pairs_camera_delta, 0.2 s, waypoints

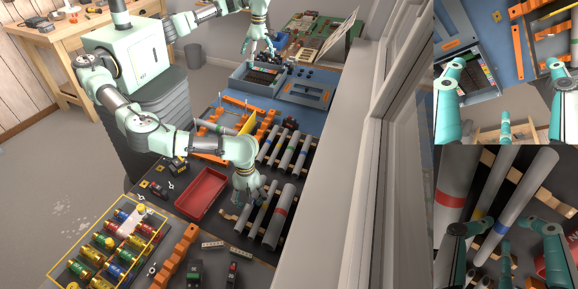R 112 189 808, 17 75 64, -86 -20 46, 48, tips 0 -32 147, 28 16 146, -28 16 146. L 179 -407 1087, 3 71 70, -32 67 -67, 142, tips 0 82 147, 71 -41 147, -71 -41 147. Base. Camera 1492, -4 -71 -70

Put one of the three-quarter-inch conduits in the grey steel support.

R: position x=+1 y=+4 z=+3 rotation rx=-0.1 ry=+0.1 rz=-0.1 grip=+1 thumb thumb_x=+0 thumb_y=+0 thumb_z=+0 index index_x=+0 index_y=+0 index_z=+0 middle middle_x=+0 middle_y=+0 middle_z=+0 | L: position x=+0 y=+0 z=+0 | base forward=+0 left=+0 turn_left=+0.0
